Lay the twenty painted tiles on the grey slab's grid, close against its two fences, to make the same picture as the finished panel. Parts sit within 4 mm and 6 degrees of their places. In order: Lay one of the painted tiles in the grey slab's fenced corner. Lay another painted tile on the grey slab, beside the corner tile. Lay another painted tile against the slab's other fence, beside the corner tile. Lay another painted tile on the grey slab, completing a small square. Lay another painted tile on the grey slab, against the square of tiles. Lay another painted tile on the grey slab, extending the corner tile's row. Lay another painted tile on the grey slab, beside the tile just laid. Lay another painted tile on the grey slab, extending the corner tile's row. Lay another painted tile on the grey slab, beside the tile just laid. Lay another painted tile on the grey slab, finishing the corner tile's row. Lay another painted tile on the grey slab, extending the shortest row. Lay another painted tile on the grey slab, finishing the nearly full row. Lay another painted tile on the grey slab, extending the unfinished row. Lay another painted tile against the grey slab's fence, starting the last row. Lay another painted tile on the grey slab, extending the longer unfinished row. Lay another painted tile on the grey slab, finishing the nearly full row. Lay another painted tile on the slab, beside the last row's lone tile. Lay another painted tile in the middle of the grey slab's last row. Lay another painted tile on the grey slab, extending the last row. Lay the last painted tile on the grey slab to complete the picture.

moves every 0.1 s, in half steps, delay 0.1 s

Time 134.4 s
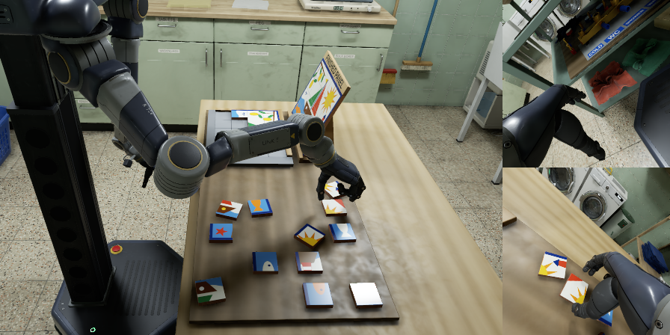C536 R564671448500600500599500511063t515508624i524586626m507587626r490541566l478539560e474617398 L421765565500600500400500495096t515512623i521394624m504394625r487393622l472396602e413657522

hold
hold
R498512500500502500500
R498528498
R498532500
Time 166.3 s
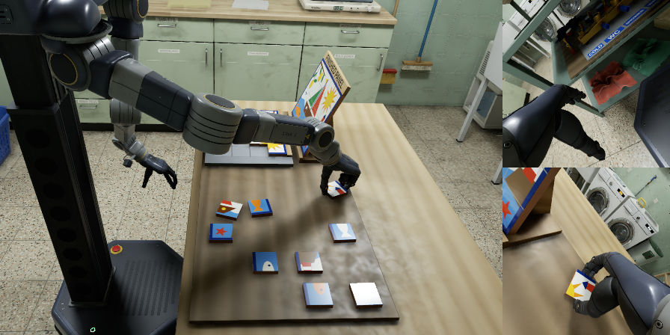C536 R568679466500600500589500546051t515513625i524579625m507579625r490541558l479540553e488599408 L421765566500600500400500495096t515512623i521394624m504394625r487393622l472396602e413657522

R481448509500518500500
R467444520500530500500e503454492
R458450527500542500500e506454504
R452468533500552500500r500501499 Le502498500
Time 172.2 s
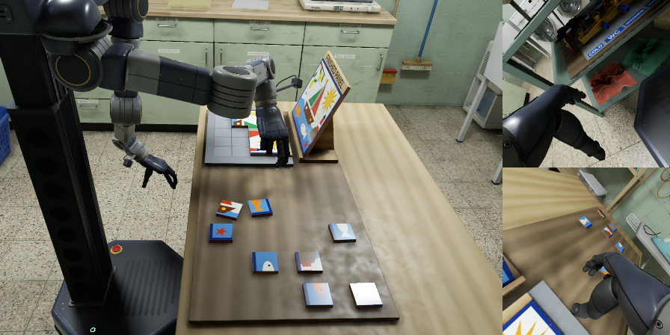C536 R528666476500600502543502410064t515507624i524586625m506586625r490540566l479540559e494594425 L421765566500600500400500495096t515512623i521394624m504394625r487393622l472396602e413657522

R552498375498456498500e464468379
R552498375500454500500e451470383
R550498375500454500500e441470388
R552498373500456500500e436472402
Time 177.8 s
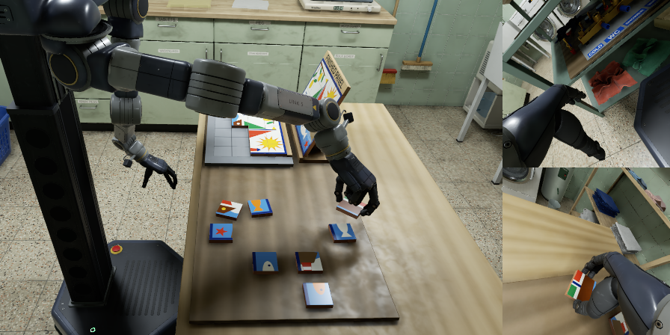C536 R567666440501600500576499435050t515513624i524579625m506579625r490542556l478542551e491582413 L421765566500600500400500495096t515512623i521394624m504394625r487393622l472396602e413657522

R423500609500538500500e523504574
R419500607502536502500e519508573
R417500605502534502500e515510575
R415500603502532502500e513514581
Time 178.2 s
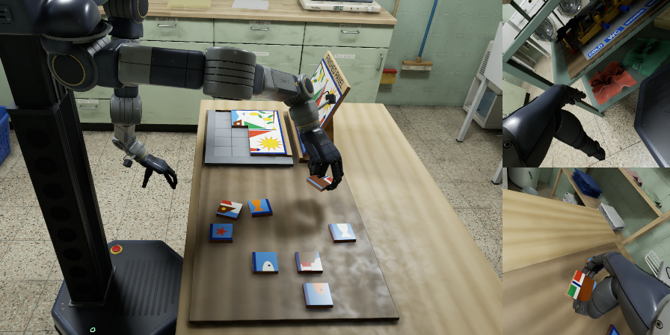C536 R551666463501600500556499417050t515513624i524579625m506579625r490543556l478542551e496583429 L421765566500600500400500495096t515512623i521394624m504394625r487393622l472396602e413657522

R415500601502532502500e507516579
R413500601502530502500e503512586
R413500601500528500500e496512590
R413498601500526500500e490516588
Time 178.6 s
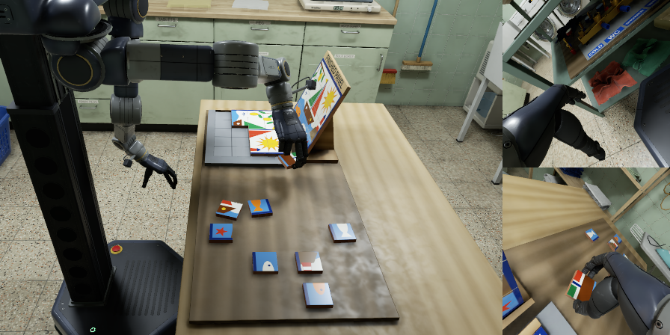C536 R533666485500600500536500407050t515513624i524579625m506579625r490543556l478542551e496585447 L421765566500600500400500495096t515512623i521394624m504394625r487393622l472396602e413657523

R416500599500524502500e484522591
R416500599500522502500e476522591
R420500599500522500500e468524590
R424502597502520500500e462524592
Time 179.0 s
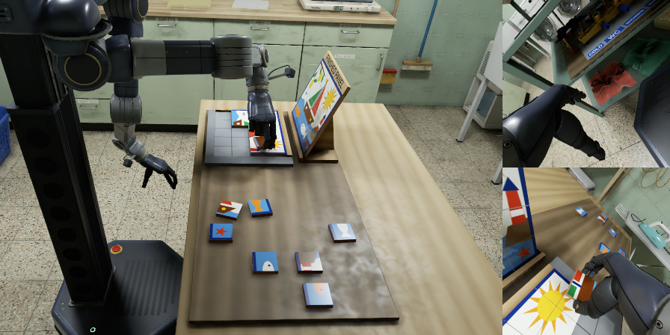C536 R514666508500600499518499402050t515513624i524579625m506579625r490543556l478542551e491590468 L421765566500600500400500495096t515512623i521394624m504394625r487393622l472396602e413657523

R434504586502514500500e459520582
R448506569500510500500
R463512550500508500500
R476514531502506500500
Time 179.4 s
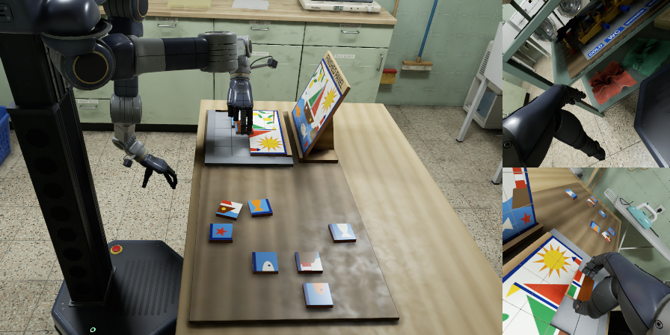C536 R502667525500600499508499400050t515513624i524579625m506579625r490543556l478542551e482595484 L421765566500600500400500495096t515512623i521394624m504394625r487393622l472396602e413657523

R487508513
hold
R498500498
hold
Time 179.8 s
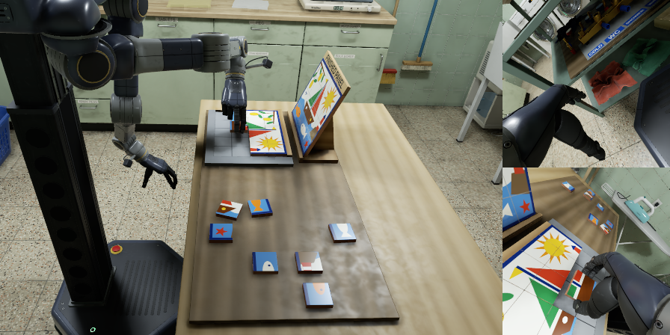C536 R499669528500600500506500400050t515513624i524579625m506579625r490543556l478542551e481596485 L421765566500600500400500495096t515512623i521394624m504394625r487393622l472396602e413657523

hold
Rt499512499m500494499
hold
R498500496
hold
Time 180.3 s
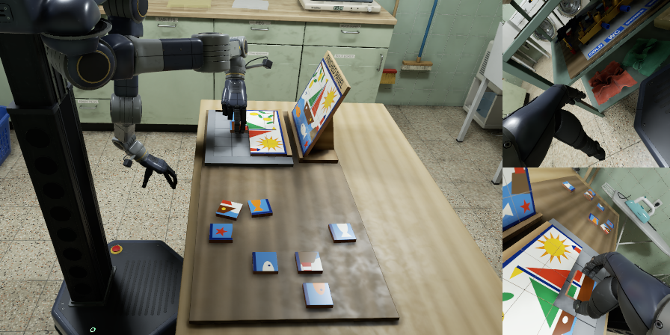C536 R499669528500600500506500400050t514513624i524578625m506579625r490543556l478542551e481596485 L421765566500600500400500495096t515512623i521394624m504394625r487393622l472396602e413657523

Rt501513499
hold
hold
R502512496500504500500
R504524496500506500500
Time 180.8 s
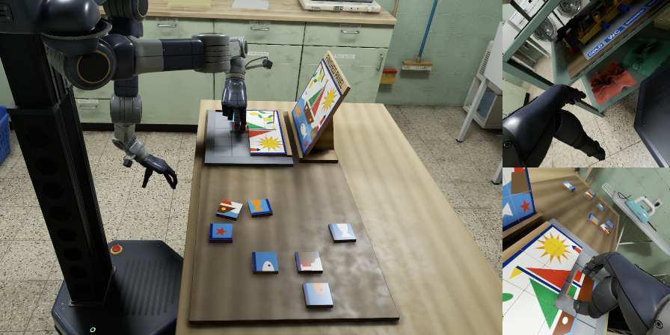C536 R500670528500600500504500400050t514513624i524578625m506579625r490543556l478542551e481596485 L421765566500600500400500495096t515512623i521394624m504394625r487393622l472396602e413657523

R502526496
R502520498t501510499i499496499m500495499
R502514498t500503500i500499500m500498500
R502506498t500499500i500501500m500501500
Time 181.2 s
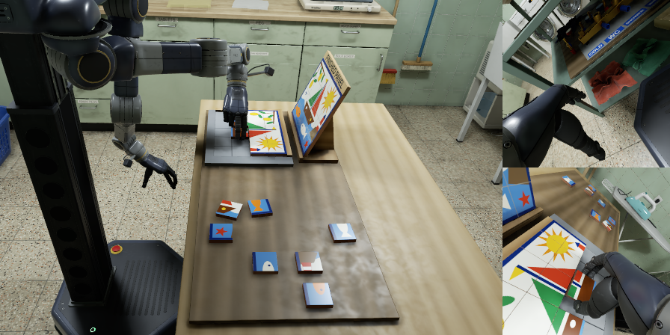C536 R501675528500600500503500400051t514513624i524579625m506579625r490543556l478542551e479600486 L421765566500600500400500495096t515512623i521394624m504394625r487393622l472396602e413657523

R502500498504500500500t500498500i500502500m500502500
R498496496510498501500t500497500i500503500m500504500
R494494494518498499500t500496500i500504500m500504500
R490492493522498499500t500496500i500505500m500505500r500498504l500499502e539480448
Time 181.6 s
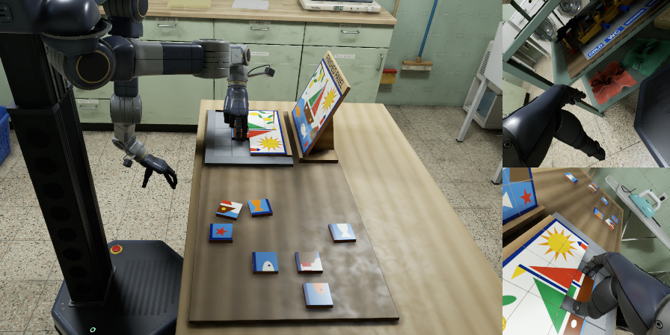C536 R501675528500600507504507400058t514510624i524582625m506583626r490543556l478542551e483599481 L421765566500600500400500495096t515512623i521394624m504394625r487393622l472396602e413657523

R490492503522498501500i500504500r500499503l501498505
R493492514518498501500t501499500r500498507l500499504
R496494524r500500504
R500498524l501498503
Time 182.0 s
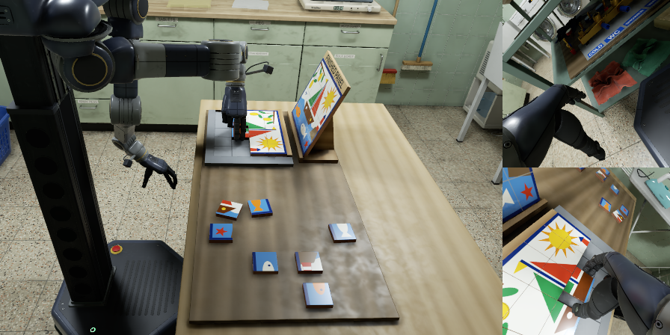C536 R500674532499598519505519402064t515507624i524586625m506586626r490541562l478540556e486596477 L421765566500600500400500495096t515512623i521394624m504394625r487393622l472396602e413657522

R499500522r500500502l501498503
R499500516r500500502l501499503
R499498508r500500502
Rr500500502
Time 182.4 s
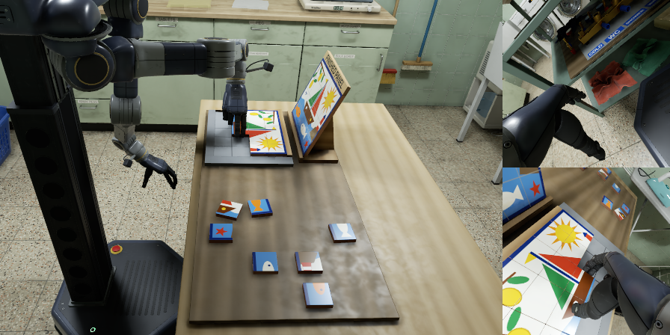C536 R500674535499598519505519402065t515507624i524587625m506587626r490541564l479539559e484597481 L421765566500600500400500495096t515512623i521394624m504394625r487393622l472396602e413657522

R498498500502500500500l500500501
Rr500499501
Ri500498500m500498499r500499501
hold
R499498492
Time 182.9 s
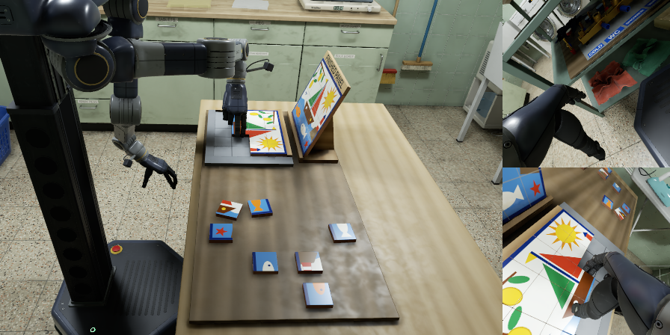C536 R500674535499598520505520402065t515507624i524587625m506587625r490540566l478539560e484597480 L421765566500600500400500495096t515512623i521394624m504394625r487393622l472396602e413657522

R499494486i499497500m500497500
R501474484496500500500m500498500
R501456478492498499500i500501500m500500501
R505462458488498499500e513472481
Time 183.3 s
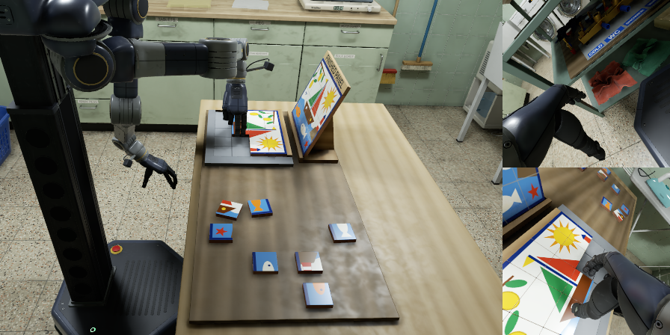C536 R500670532499598518505518402062t515507624i523585625m506585625r490540566l478539560e486594478 L421765566500600500400500495096t515512623i521394624m504394625r487393622l472396602e413657522

R510478433484496499500m500501500
R516490405482494499500
R521496385482494499500e533488422
R522498373486494499500e534482412
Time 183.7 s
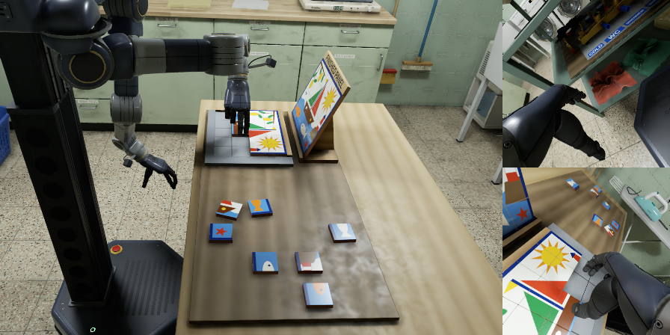C536 R503666516500600506509506401064t515507624i524586625m506586625r490540566l478539560e492590466 L421765566500600500400500495096t515512623i521394624m504394625r487393622l472396602e413657523

R520498371490494499500e526464407 Le498502496
R520498371494494500500e518458401
R522498371496494500500e511464394
R520500369498494500500e501472386
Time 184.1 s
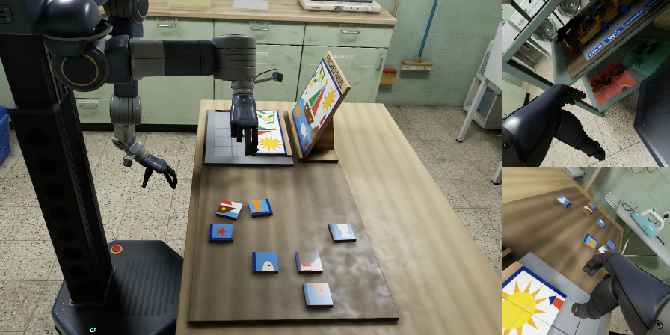C536 R508666488500600500514500401064t515507624i524586625m506586625r490540566l478539560e496583443 L421765566500600500400500495096t515512623i521394624m504394625r487393622l472396602e413657523

R520498371500494500500e491470385
R520500375500494500500e483482391
R519504385498494500500
R516512403498494500500
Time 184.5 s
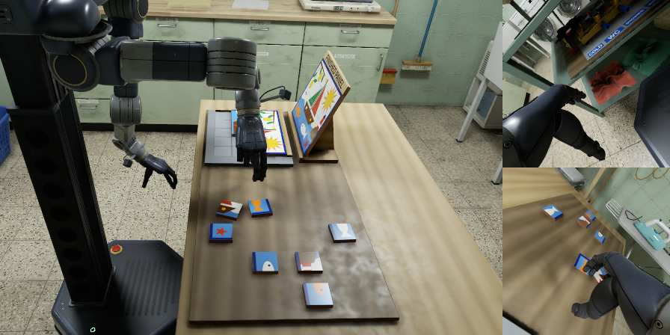C536 R513666460500600500518500402064t515507624i524586625m506586625r490540566l478539560e493578419 L421765566500600500400500495096t515512623i521394624m504394625r487393622l472396602e413657523

R511518425
R507520450500498500500
R504518472
R501510488
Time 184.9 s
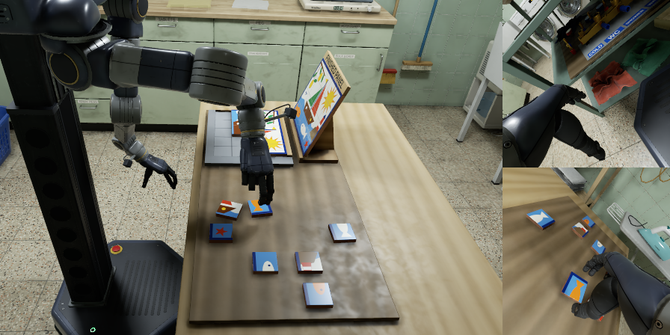C536 R516670445500600500521500402064t515507624i524586625m506586625r490540566l478539560e490579410 L421765566500600500400500495096t515512623i521394624m504394625r487393622l472396602e413657523

hold
hold
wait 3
R500500502
hold
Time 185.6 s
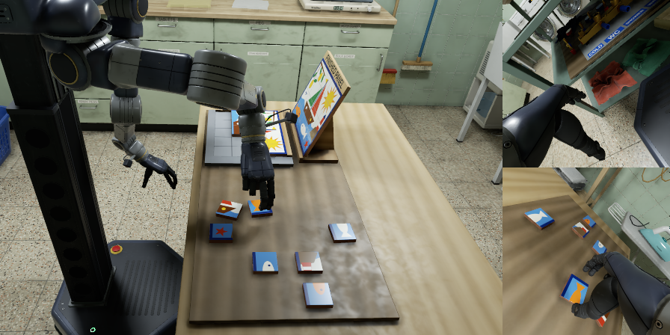C536 R516671444500600500521500402064t515507624i524586625m506586625r490540566l478539560e490579410 L421765566500600500400500495096t515512623i521394624m504394625r487393622l472396602e413657523

R498498502
hold
hold
R496514500
R494530500e505516510
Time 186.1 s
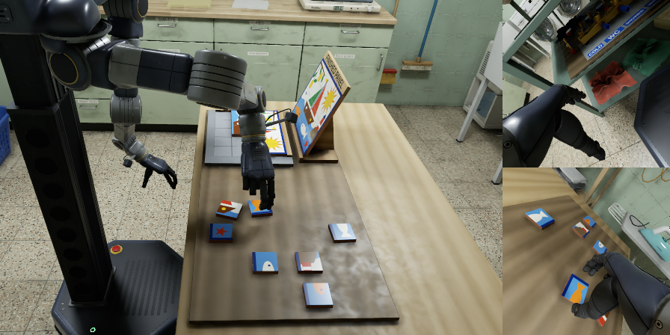C536 R516671445500600500521500402064t515507624i524586625m506586625r490540566l478539560e490580410 L421765566500600500400500495096t515512623i521394624m504394625r487393622l472396602e413657523

R494534500500502500500e505520510
R496528500t500504500i500496500m500496500e502528502
R498520500t500505500i500495500m500495500e500526498
R498510500t500505500i500495500
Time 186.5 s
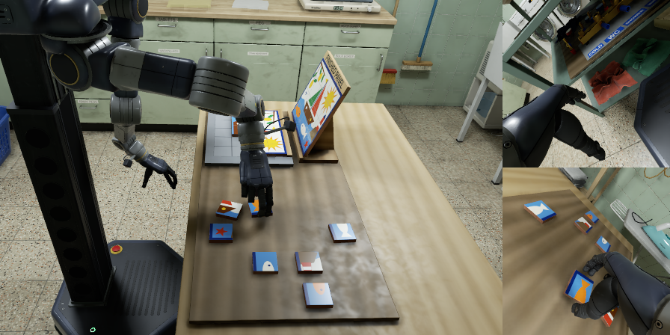C536 R515678445500600500520500402061t515509624i524585625m506584625r490540566l478539560e490585411 L421765566500600500400500495096t515512623i521394624m504394625r487393622l472396602e413657522

R498504500t500504500i500495500m500495500
Rt500504500i500495500m500495500
Rt500499500i500495500m500495500
Rt500503500i500499500m500499500
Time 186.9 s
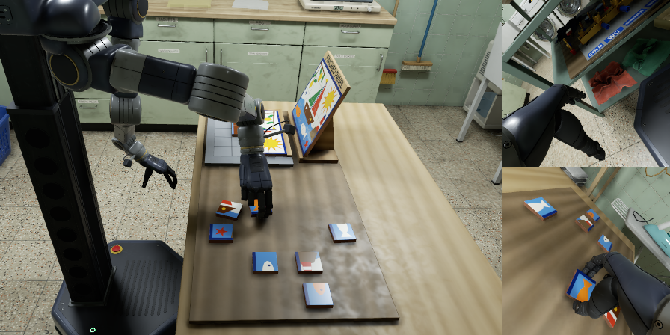C536 R515679445500600500520500402052t515512625i524579625m506579625r490540566l478539560e490586411 L421765565500600500400500495096t515512623i521394624m504394625r487393622l472396602e413657522

Rt500508500i500498500m500499500r500500498l501501498
Rt501514499i500497500m500498499r500500497
R498496500m500496499l501501497
R498476504500498500500t501513498i499494499m500494498r500500497l501500497
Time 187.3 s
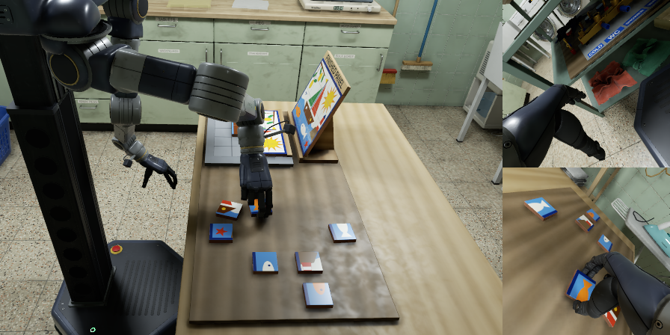C536 R515679445500600500520500402051t515514625i524580626m506580625r490540564l479539558e490586411 L421765566500600500400500495096t515512623i521394624m504394625r487393622l472396602e413657522

R501454512500496500500i499492499m500493499r500500497
R504442530500490500500l500500498
R509442551500484500500r500500497l500500498e510468531
R511460573500478500500e517478549
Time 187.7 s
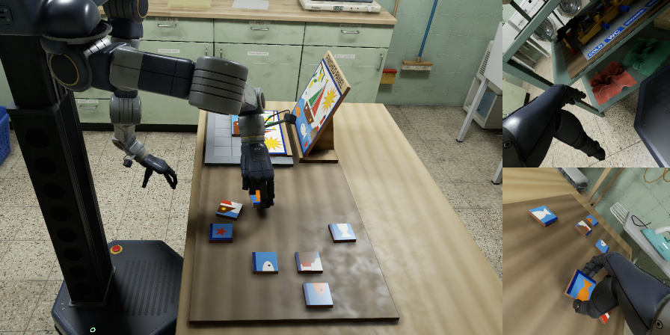C536 R516670449500600500526500403050t515514624i524579625m506579625r490540561l479540555e491580413 L421765565500600500400500495096t515512623i521394624m504394625r487393622l472396602e413657522

R513480587500472500500r500501497l500501498e520498561
R512494593500466500500e518502563
R512498595500462500500e516504567
R508498595500458498500r500501498l500501498e512504565
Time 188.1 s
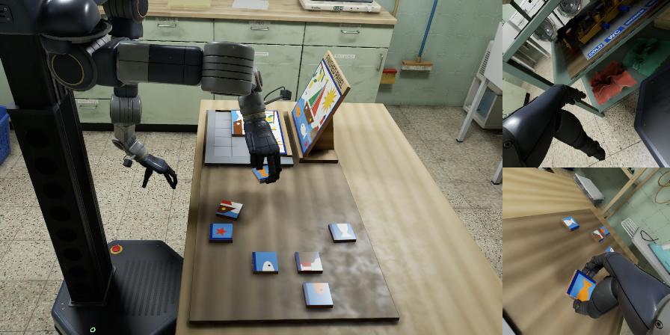C536 R520666471500600500550500413050t515513624i524579625m506579625r490541558l478541553e495579427 L421765566500600500400500495096t515512623i521394624m504394625r487393622l472396602e413657522

R504498594500454498500e508500561
R502500594500452500500e504500556
R502498596500450500500e503502554
R498498596502446500500r499501499e501502548
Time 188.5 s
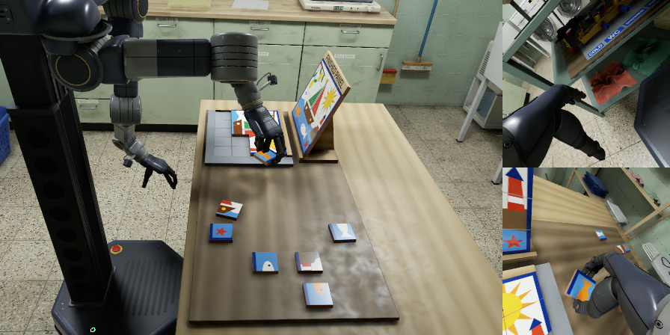C536 R521666489500600499574500433050t515513624i524579625m506579625r490542557l478541551e496580440 L421765566500600500400500495096t515512623i521394624m504394625r487393622l472396602e413657522

R494498594502442500500e499498540
R492500594500440498500e498500538
R488500593500436498500e496496538
R482498593502434500500e496496530
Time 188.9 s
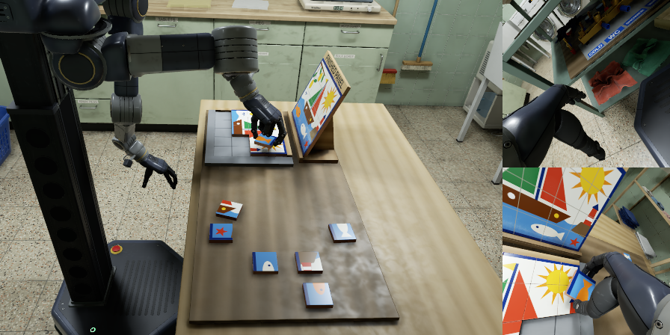C536 R520666510500600499596500471050t515513624i524579625m506579625r489542556l478541551e496579449 L421765566500600500400500495096t515512623i521394624m504394625r487393622l472396602e413657522

R478496593502430500500e497498522
R474498591502426500500e497500522
R468500588502424500500e497502518
R459498586502422500500e497500516
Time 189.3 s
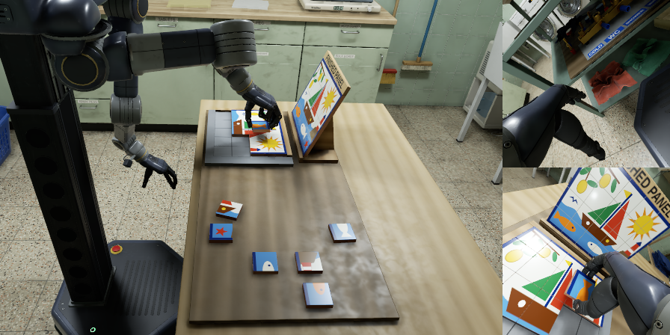C536 R515666530500600499597500525050t515513624i524579625m506579625r489542556l478541551e495579454 L421765566500600500400500495096t515512623i521394624m504394625r487393622l472396602e413657522

R451498583502418500500e497502516
R441498574502414500500e497502514
R432500564502412502500e497502514
R431498548502420502500
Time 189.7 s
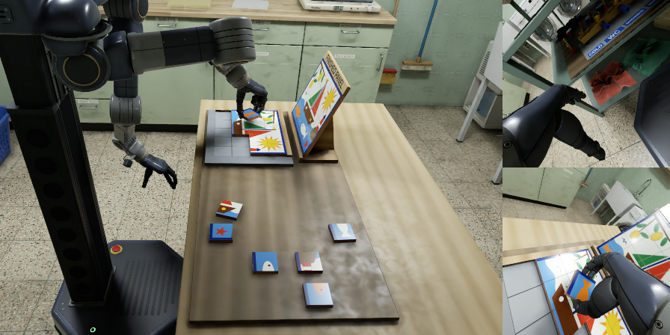C536 R504666548500600499564500577050t515513624i524579625m506579625r489542556l478541551e494579458 L421765566500600500400500495096t515512623i521394624m504394625r487393622l472396602e413657522

R432498532502428500500e497500510
R437504520502434500500e500512504
R443508512502440500500e504538492
R454510505500452500500e506546492
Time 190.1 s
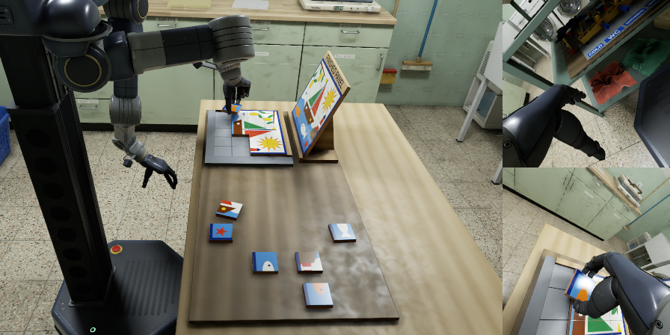C536 R488667555500600500511500599050t515513624i524579625m506579625r489542556l478541551e494582459 L421765566500600500400500495096t515512623i521394624m504394625r487393622l472396602e413657522

R470512498500468500500e503538492
R484510497500482500500e500522496
R494504498
hold
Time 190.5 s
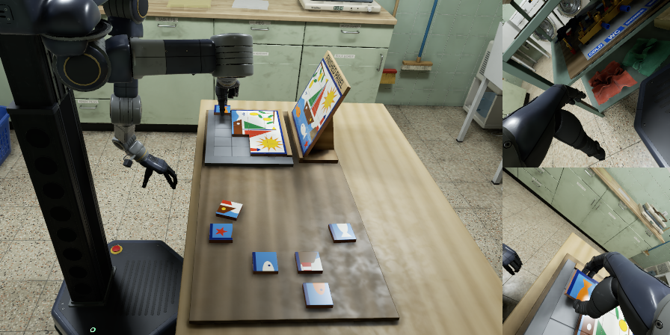C536 R484669556500600500495500600050t515513624i524579625m506579625r489542556l478541551e494587459 L421765566500600500400500495096t515512623i521394624m504394625r487393622l472396602e413656523

R496500498
hold
hold
hold
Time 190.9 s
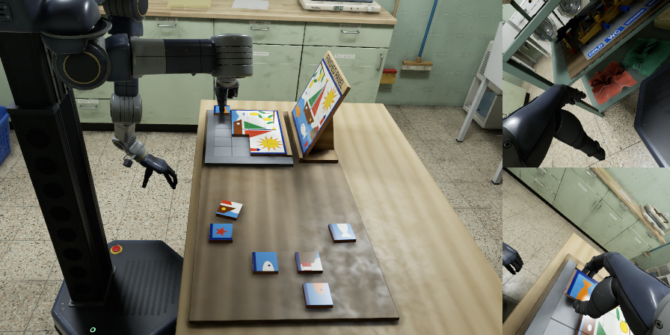C536 R484669556500600500495500600050t515513624i524579625m506579625r489542556l478541551e494587459 L421765566500600500400500495096t515512623i521394624m504394625r487393622l472396602e413656523

hold
R498498496
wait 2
R498500498
hold
R498502498
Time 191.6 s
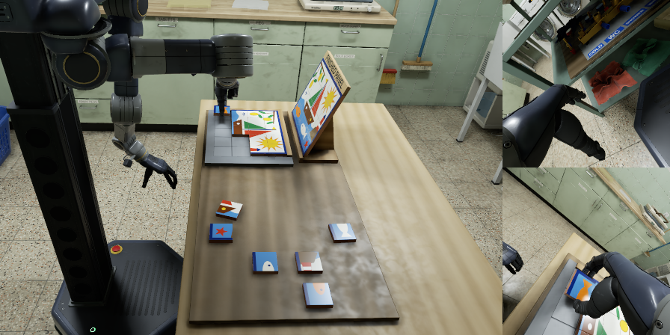C536 R484670555500600500495500600050t515513624i524579625m506579625r489542556l478541551e494587458 L421765566500600500400500495096t515512623i521394624m504394625r487393622l472396602e413656523

R498512498
R498522496500498500500
R498524496
R500520498t501509499i500495499m500495499
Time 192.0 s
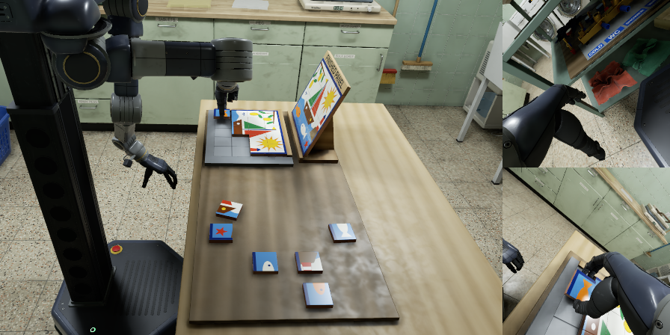C536 R484674555500600500494500600050t515513624i524579625m506579625r489542556l478541551e494591458 L421765566500600500400500495096t515512623i521394624m504394625r487393622l472396602e413656523

R500514498t500503500i500498500m500498500
R502508498502500500500t500499500i500501500m500501500
R500500498506500500500t500498500i500502500m500502500
R498494496510500501500t500497500i500504500m500504500
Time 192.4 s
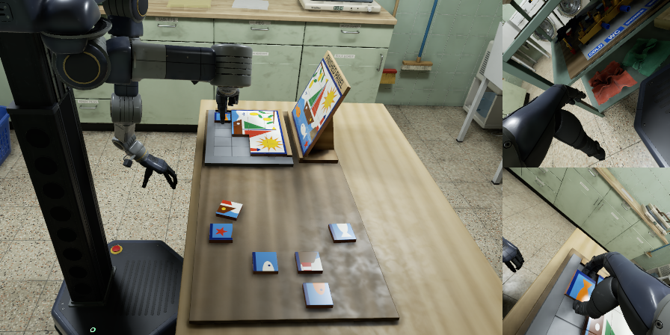C536 R485676555500600502494498600054t515511624i524580625m506580625r489542556l478541551e494593458 L421765566500600500400500495096t515512623i521394624m504394625r487393622l472396602e413656523

R494492496516500501500t500496500i500505500m500505500
R492492496522502501500t500496500i500505500m500505500r500500503l500500503e506508468
R492492501522502501500r500499504l500499503e504510474
R495494510518500501500t500499500r501498507l501498506e501514486
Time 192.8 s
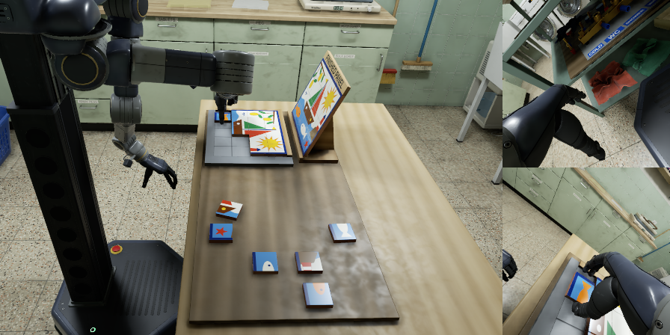C536 R484674555499599515495485599063t515507624i524585625m507585625r490542558l478541553e495595452 L421765566500600500400500495096t515512623i521394624m504394625r487393622l472396602e413657522

R499494520r500500504l501499504e498516502
R500498524r500500504l500500503
R500498524r500500502l500500502
R499500518r500500502
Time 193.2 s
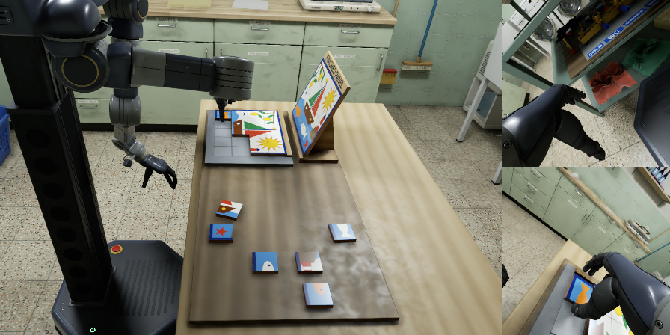C536 R484674560499598519495481598064t515507624i524586625m507586625r490541564l478540557e494598454 L421765566500600500400500495096t515512623i521394624m504394625r487393622l472396602e413657522

Rt500501500r500500502
Rr500500502l501500501
R498498500
Rr500499501
Rt500502500l500499501
